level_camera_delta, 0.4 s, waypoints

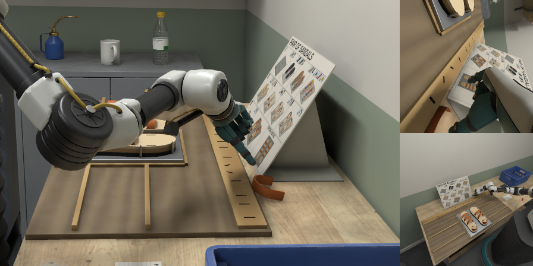R 109 445 1359, 60 79 11, -16 -2 99, 67, tips 15 -9 124, 15 102 125, 7 43 74, -10 40 66, -21 39 59. Base. Camera 525, 1 29 96, 100 -3 0

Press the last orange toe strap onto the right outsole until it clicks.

R534508454503499479501t500499500m500500499r500499499l500500500 B501500500
